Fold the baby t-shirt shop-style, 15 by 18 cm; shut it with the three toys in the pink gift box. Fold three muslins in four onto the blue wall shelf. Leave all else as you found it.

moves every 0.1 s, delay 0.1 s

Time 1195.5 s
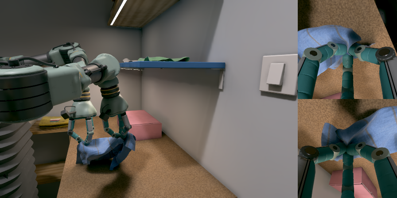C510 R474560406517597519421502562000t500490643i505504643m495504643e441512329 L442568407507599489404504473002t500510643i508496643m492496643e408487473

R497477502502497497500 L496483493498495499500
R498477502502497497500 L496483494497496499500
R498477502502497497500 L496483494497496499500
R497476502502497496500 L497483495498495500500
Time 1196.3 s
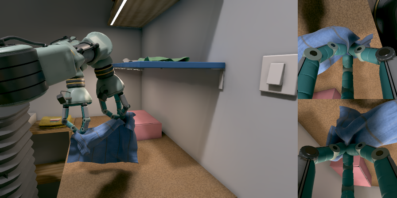C510 R474544407523594525417506556000t500490643i505504643m495504643e441505327 L441557402510598485408504462002t500510643i508496643m492496643e406481473

R498481503501498497500 L498486497498496500500
R498486502 L498490498
R498490501501499498500 L499493499499498500500
R499494501
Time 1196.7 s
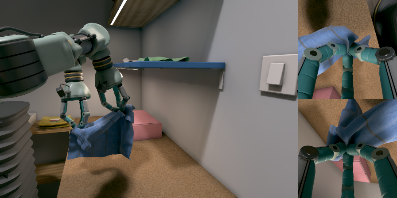C510 R474538408526593526416508554000t500490643i505504643m495504643e440502327 L441552400511598483409503458002t500510643i508496643m492496643e405479473

R499497501
hold
hold
hold
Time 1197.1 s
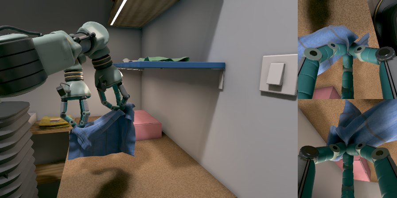C510 R474537408526593527416508554000t500490643i505504643m495504643e440501327 L441552400511598483410503457002t500510643i508496643m492496643e405478473

hold
hold
hold
hold
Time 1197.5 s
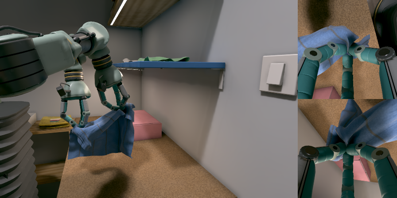C510 R474537408526593527416508554000t500490643i505504643m495504643e440501327 L441552400511598483410503457002t500510643i508496643m492496643e405478473

hold
hold
hold
hold
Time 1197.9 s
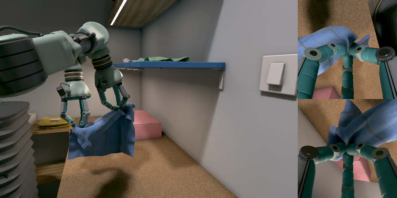C510 R474537408526593527416508554000t500490643i505504643m495504643e440501327 L441552400511598483410503457002t500510643i508496643m492496643e405478473

hold
hold
hold
hold
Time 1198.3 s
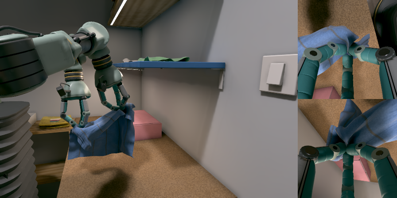C510 R474537408526593527416508554000t500490643i505504643m495504643e440501327 L441552400511598483410503457002t500510643i508496643m492496643e405478473

hold
hold
hold
hold
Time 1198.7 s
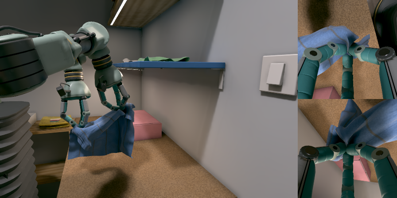C510 R474537408526593527416508554000t500490643i505504643m495504643e440501327 L441552400511598483410503457002t500510643i508496643m492496643e405478473

hold
hold
hold
R499501501 L498501500
R499504501 L499504501
